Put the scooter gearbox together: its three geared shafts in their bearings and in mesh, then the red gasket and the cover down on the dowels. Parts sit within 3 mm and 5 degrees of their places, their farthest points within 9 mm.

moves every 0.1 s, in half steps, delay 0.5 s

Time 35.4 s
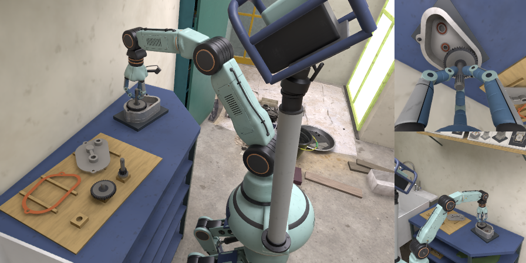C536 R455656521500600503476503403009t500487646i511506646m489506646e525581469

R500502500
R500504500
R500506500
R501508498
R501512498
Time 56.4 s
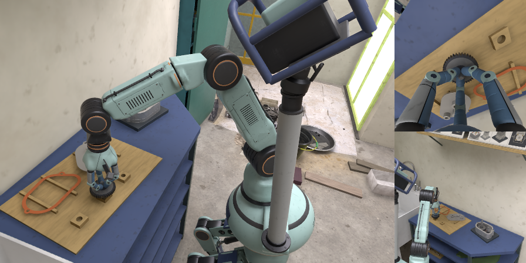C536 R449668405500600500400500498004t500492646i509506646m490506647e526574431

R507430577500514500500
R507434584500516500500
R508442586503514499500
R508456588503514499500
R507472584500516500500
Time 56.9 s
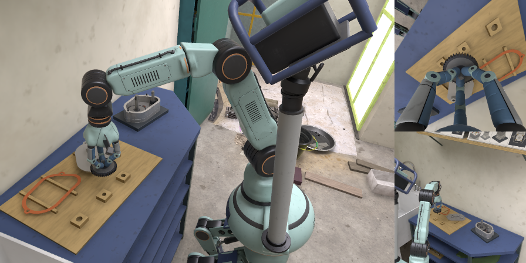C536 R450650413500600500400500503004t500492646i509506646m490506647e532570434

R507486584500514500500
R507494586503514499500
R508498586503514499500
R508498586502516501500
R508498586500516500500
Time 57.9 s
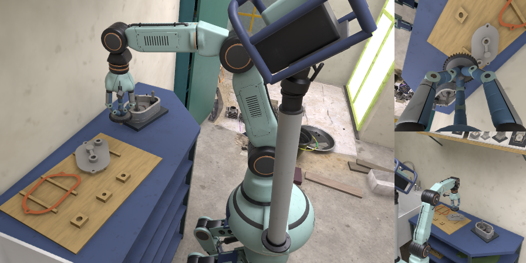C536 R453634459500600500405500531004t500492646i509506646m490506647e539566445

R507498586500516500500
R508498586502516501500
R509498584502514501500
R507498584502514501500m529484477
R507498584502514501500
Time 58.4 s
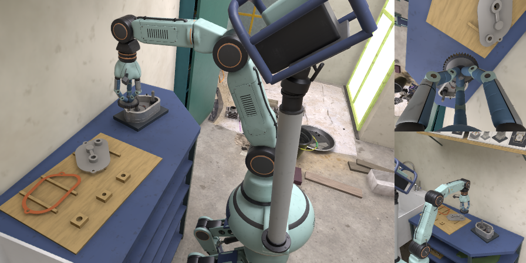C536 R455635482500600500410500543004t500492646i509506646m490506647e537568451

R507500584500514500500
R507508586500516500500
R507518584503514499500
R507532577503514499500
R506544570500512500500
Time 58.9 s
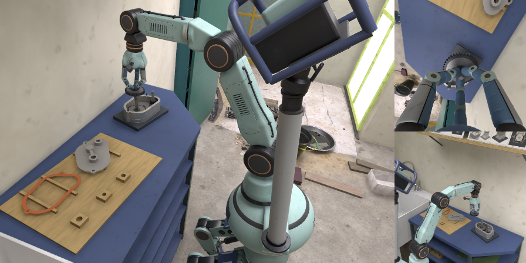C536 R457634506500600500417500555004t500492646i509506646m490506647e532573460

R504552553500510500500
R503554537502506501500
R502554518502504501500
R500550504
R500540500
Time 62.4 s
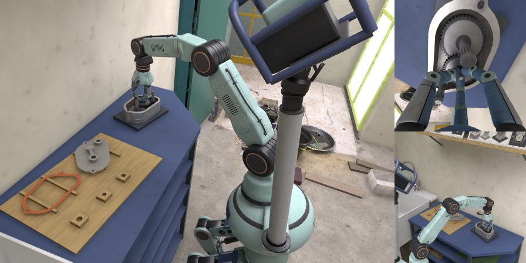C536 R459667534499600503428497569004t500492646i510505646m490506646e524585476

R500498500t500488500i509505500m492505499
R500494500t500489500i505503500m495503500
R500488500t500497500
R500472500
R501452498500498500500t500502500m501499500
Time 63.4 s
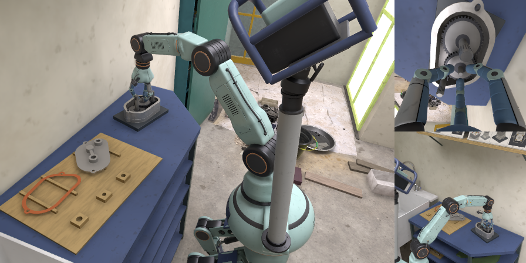C536 R459662534499600503428497569027t500478646i518510646m481511647e524585476

R489494472496476499500
R493500485498484499500
R498500493500492500500
hold
hold
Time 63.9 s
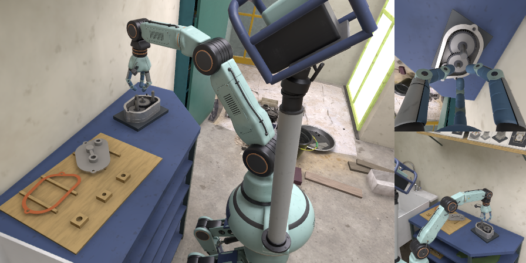C536 R457648528500600502417499556025t500479646i518510646m482510646e525583473

hold
Rt500497501i502501501m497502501
Rt500482505i515509505m485509505
Rt500464505i533519505m466520505
Rt500448500i542525501m455526500
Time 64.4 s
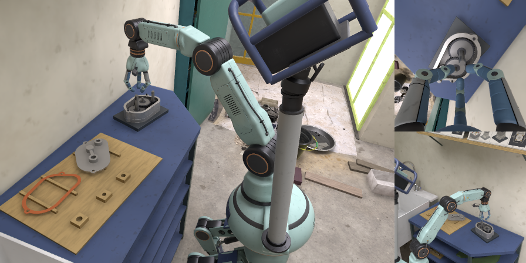C536 R455648525500600500412500547025t500479646i518510646m482510646e525582472

Rt500456496i540523496m459523495
Rm474515494
Rt500489497
Rt500495499i505503498
hold
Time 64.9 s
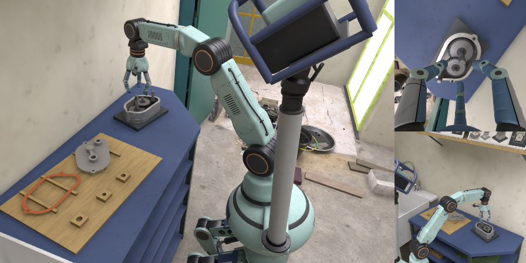C536 R455648525500600500412500547072t500455652i538522652m462522652e524582472

hold
Rt500501500
R499500497501500503500t500513500i490494500m511494500
R498500495505498508500
R496498483510498514500t500511500i490494500m510494500
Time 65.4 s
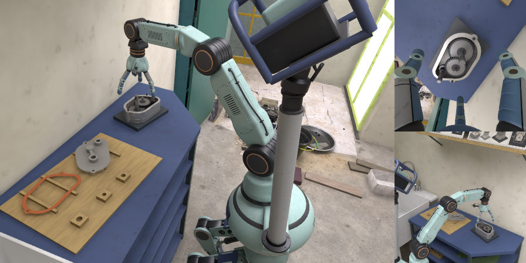C536 R455648525500600500412500547142t500418647i570541647m429541647e524582472

R492498463516498521500t500507499i491495499m509495499
R487500442518498526500t500506500i491495500m510494500
R481498425517498530500i490494500m510494500
R478498415516496532500t500506500i490494500m511494500
R476500410513496535500t500507500i490494500m510494500
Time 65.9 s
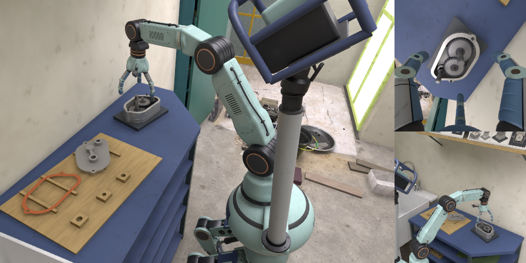C536 R455648524496600503411495546126t500429647i561536647m439535647e526581470

R476500410510496536500t500508500i490494500m510494500
R475500412506494534500t500508500i490494498m510494497
R476502410505494534500t500508500i490494494m510494493
R476502410502494535500t500509500i490494490m510494490
R475500412498492533500t500509500i489494488m511494489
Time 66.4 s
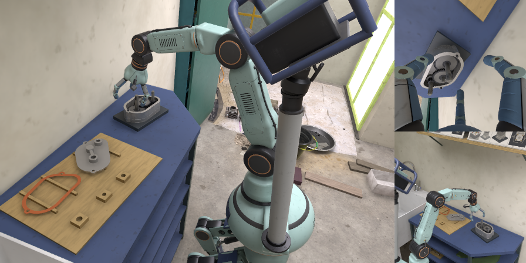C536 R450648506470594518416465541099t500438647i548528647m452528647e540567455

R475500412495492530500t500511495i490494491m510494492
R473502413492492521500t500512491i490495495m509495495
R473500411489490511500t500512488i492495498m507496498
R471502410487490506500t500512489i495497499
R472500409486490503500t500510494i497498500m503498500
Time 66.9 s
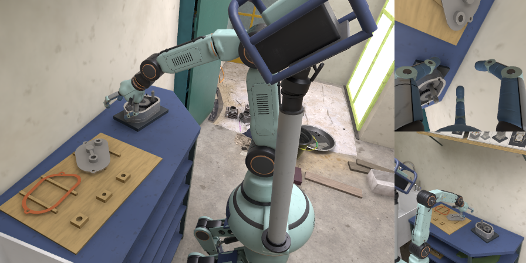C536 R443648482441578521430438535066t500450647i532519640m468518639e553561445

R472500409486492497500t500508497
R473498411487492489500t500506499
R471498410488492481500t500505500
R471500412491492473500t500497500i495497497m505497497
R471500412492492469500t500502500i500500499m501500500
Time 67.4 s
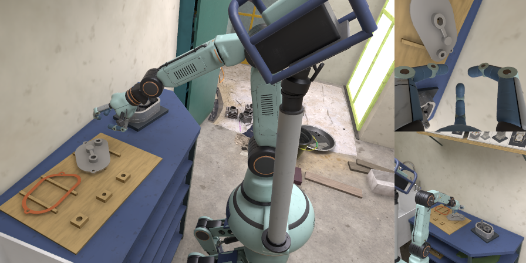C536 R435648459430571510436432536037t500469634i521512632m479512632e555560443

R469500412495494468500i501500500m499500500
R469510412497496467500t500503500
R469526412500496466500i501501501
R470544414501496468500
R470560414503498469500
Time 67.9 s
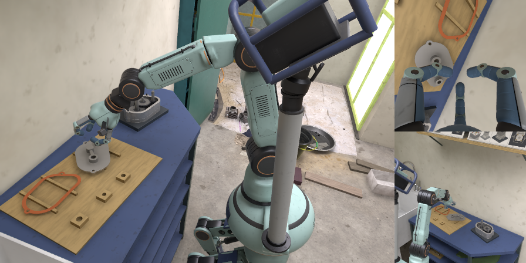C536 R428648434442582498424447538028t500475633i518510632m482510632e547563441

R474568422505500470500
R477570436506500472500
R484562456506500477500
R492552476507500481500
R495536490504500489500
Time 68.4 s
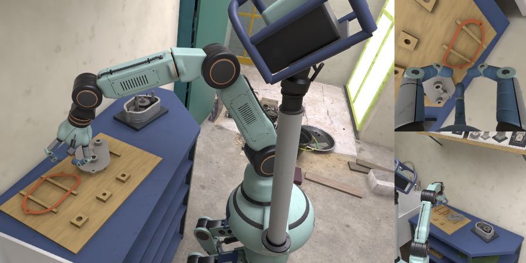C536 R421655410470595496410473535029t500477633i519511632m480511632e525574434

R499518497
hold
R500500500500500500500
hold
R500502500
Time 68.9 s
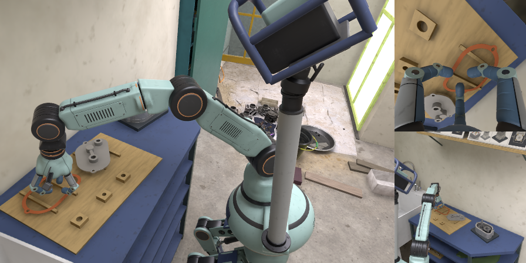C536 R418671398493600502406492534029t500477633i519511632m480511632e505594422

hold
hold
hold
hold
R499504502
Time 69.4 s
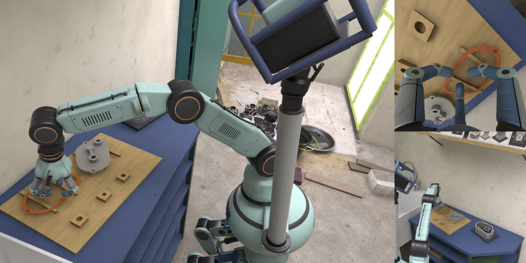C536 R417673397493600502406493534029t500477633i519511632m480511632e504597421

R497512503500502500500
R497522503
R497530501
R499534502
R499530502
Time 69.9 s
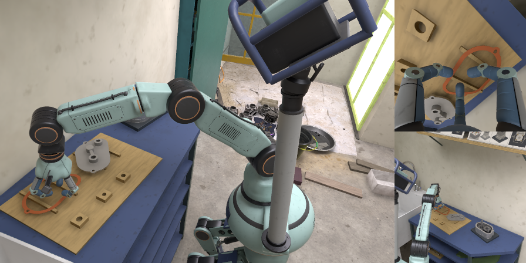C536 R417673397493600502406493534029t500477633i519511632m480511632e504596421

R500524500
R500516500
hold
hold
hold
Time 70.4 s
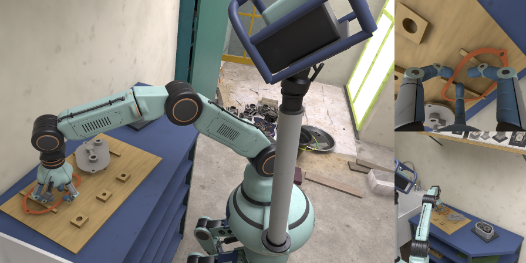C536 R417680398493600502406493535029t500477633i519511632m480511632e503598421

R500502500t500505500i496498500m504498500
R500506500
Rt500505500i496497500m504498500
Rt500504500i496497500m504498500
Rt500504500i496497500m504498500
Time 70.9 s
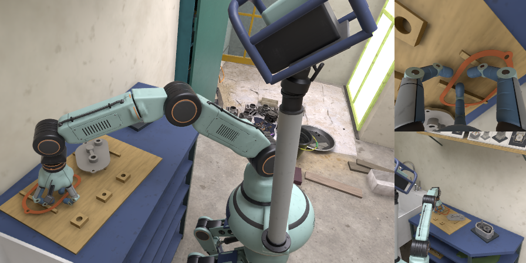C536 R417683398493600502406493535029t500477633i519511632m480511632e502599421

Ri496498500m504498500
Rt500504500i496498500m504498500
Rt500504500i496498500m504498500
Rt500499500i495497500m504498500
Rm504497500
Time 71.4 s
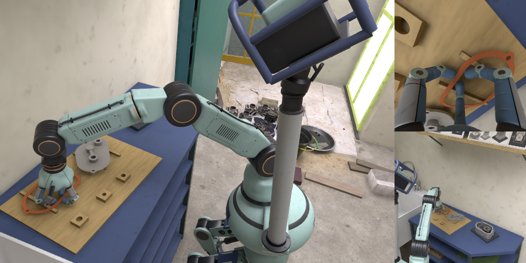C536 R417683398493600502406493535018t500483633i515508633m485508632e502599421

Ri494496498m504497500
Ri494496499m504497500
Rm504497500
Rt500502499i498499498m501499499
R500498500t500504498i497498496m502498497
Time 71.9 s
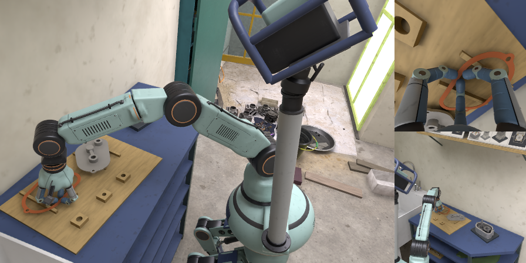C536 R417683398493600502406493535009t500486633i510506634m490507633e502599421

R500496500
R500492500t500505498i496498497m503498498
R500486500t500504498
R500480500
R500478500
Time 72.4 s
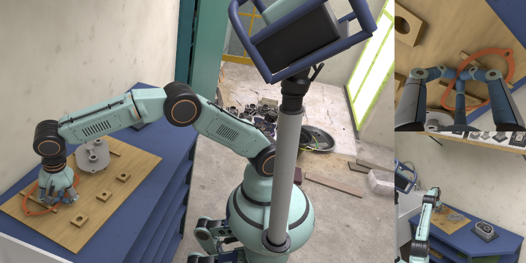C536 R417683398493600502406493535005t500484633i507504634m493505633e502599421

R500478500
R500478500
R500484500
R500490500
R500494500
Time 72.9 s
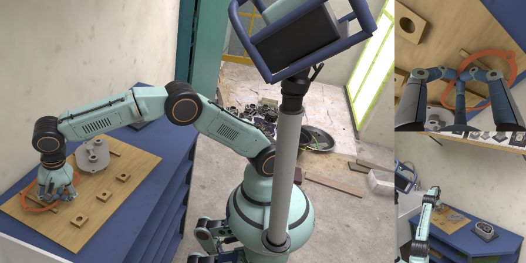C536 R417680398493600502406493535005t500485633i506504633m493505633e502598422

hold
hold
hold
R498498499
R500490500500502500500
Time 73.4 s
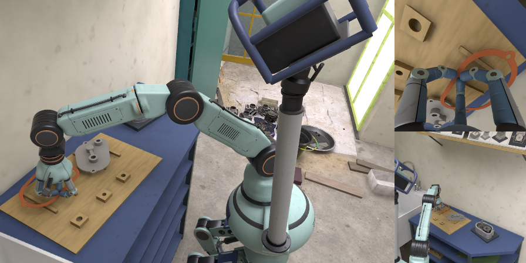C536 R417675398493600502406493535005t500485633i506504633m493505633e503597422

R502472501
R504454506
R509438522
R517428540
R526426563499502497500
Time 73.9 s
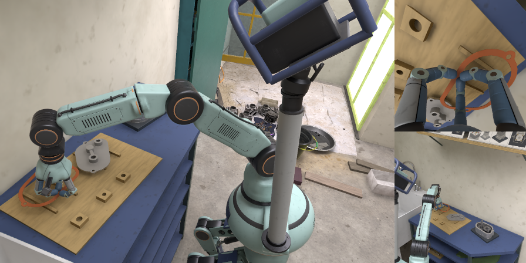C536 R417675398493600502406493535005t500485633i506504633m493505633e503597422

R533434578
R536456588499502497500
R537476589499504497500
R536490588
R536496588501504498500
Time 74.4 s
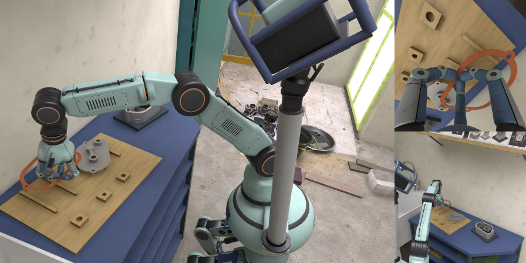C536 R419660404493600502407493535005t500485633i506504633m493505633e507592424

R536500588500504496500
R537500590500504496500
R536500592499504497500
R537500589499504497500
R537500589501504496500
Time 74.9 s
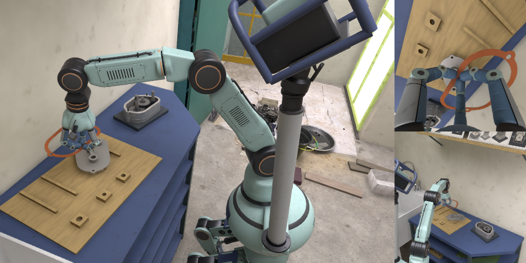C536 R429651428495600501408495538005t500485633i506504633m493505633e517580436

R535500590501504496500
R535500590499504497500
R537500590499506497500
R537500589
R537500590500504496500
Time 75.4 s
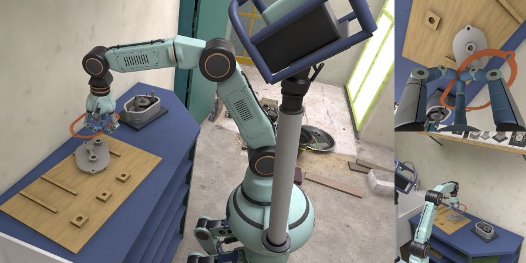C536 R439651452497600499409498542005t500485633i506504633m493505633e526574444

R535500590500504496500
R535500590501504498500
R537500589501504498500
R537500589500504496500
R537502590
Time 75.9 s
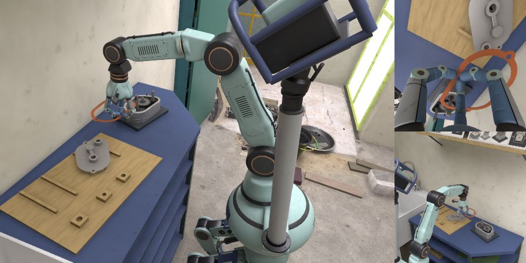C536 R449651477499600498411500545005t500485633i506504633m493505633e531571451

R536502588501502498500
R536508582
R530516573
R520532550
R512546530
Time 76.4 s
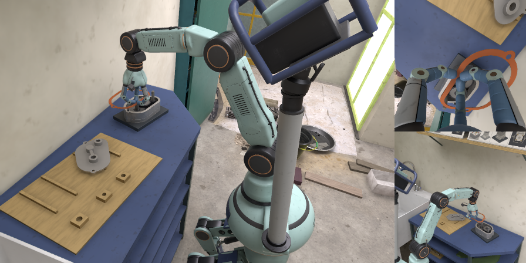C536 R459651501502600497413503549005t500485633i506504633m493505633e531573459

R505548515
R500540504
R500524500
R499510497
hold
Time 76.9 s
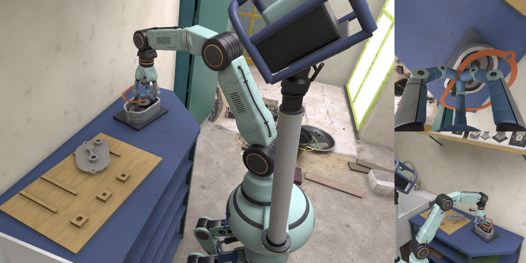C536 R466656519502600497413503549005t500485633i506504633m493505633e531576467

R500500500
hold
hold
hold
R500502500500502500500
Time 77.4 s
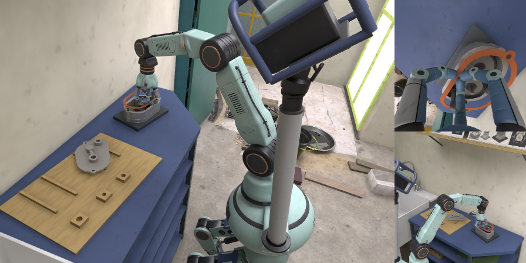C536 R466664520502600497413503549005t500485633i506504633m493505633e530577469

R502504501
R503508499
R503510499499500502500
R500510500
R499508502
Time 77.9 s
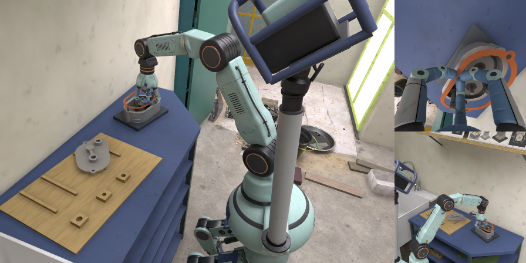C536 R466664521502600497413503549005t500485633i506504633m493505633e530577469

R500506500
R500506500
R500506500
R500506500
R500508500
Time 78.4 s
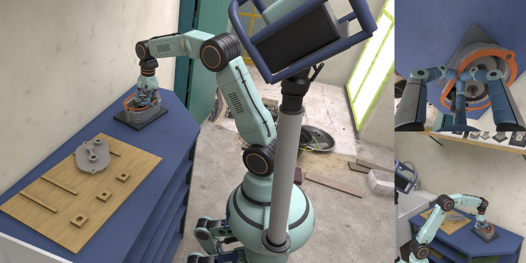C536 R467666520501600497413503550005t500485633i506504633m493505633e530577469

R500508500
R500506500
R500504500
hold
hold
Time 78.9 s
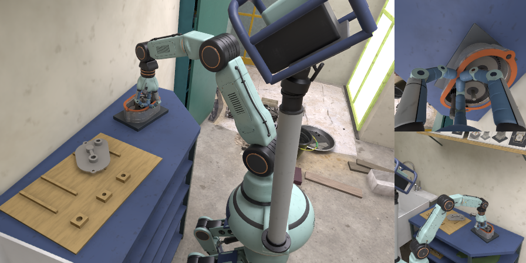C536 R467667520501600497413503550005t500485633i506504633m493505633e529577469

hold
Rt500503498i498498498m502498498
Rt500500499i503501499m497501499
Rt500496500i509505500m492504500
Rt500495500i511506500m490505500
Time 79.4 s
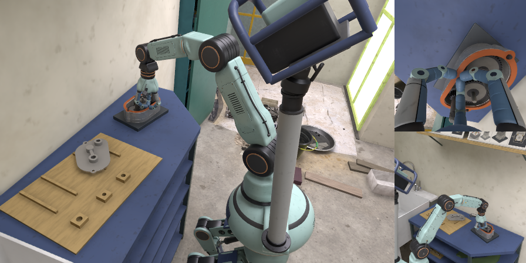C536 R467669520501600497413503550005t500485633i506504633m493505633e529578469

Rt500495500i510505501m491505501
Ri506503500m495503500
Ri502501500m498501500
hold
hold
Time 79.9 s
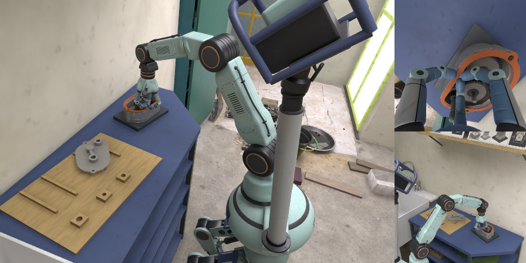C536 R467669520501600497413503550012t500483633i510506632m489507632e529578469

hold
Rt500501500
R500498500
R500496500
R500492500
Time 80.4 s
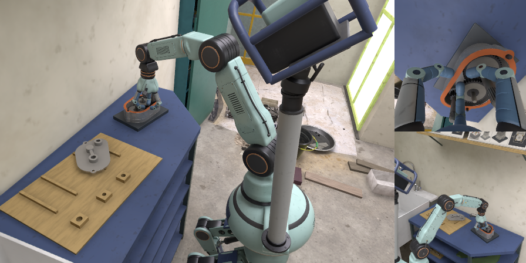C536 R467669520501600497413503550025t500479633i517510633m483510632e529578469

R500478500
R500458500
R501440498500498500500
R498426495500494500500
R491432484502488501500
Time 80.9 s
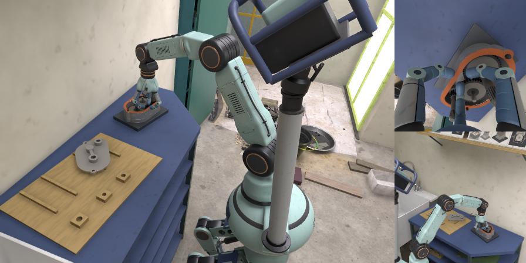C536 R467668520501600497413503550024t500480633i517510633m483510632e529578469

R483448470502478501500
R482468463502472501500
R482486468504470501500
R486496475504476501500
R492500488502486501500
